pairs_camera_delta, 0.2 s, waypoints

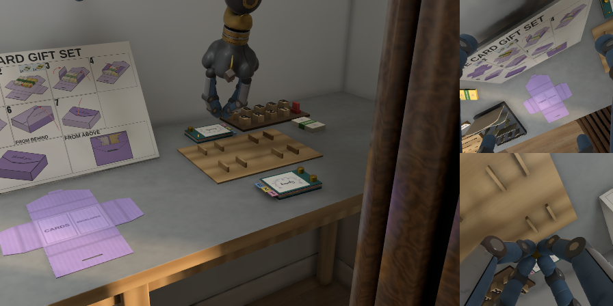R -19 -107 1126, -17 81 57, -66 -52 54, 10, tips 0 -15 178, 15 0 179, 0 15 178, -15 0 179. L -363 -331 918, 0 90 44, 67 -33 66, 195, tips 0 110 179, 110 0 179, 0 -110 179, -110 0 179. Camera 470, 0 -92 -40

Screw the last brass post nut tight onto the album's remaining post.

R: position x=-55 y=+2 z=+83 rotation rx=-9.3 ry=-12.4 rz=-17.5 grip=-10 thumb thumb_x=+0 thumb_y=+12 thumb_z=-7 index index_x=-17 index_y=-1 index_z=-10 middle middle_x=+0 middle_y=-18 middle_z=-11 ring ring_x=+18 ring_y=+1 ring_z=-10 | L: position x=+1 y=-1 z=+0
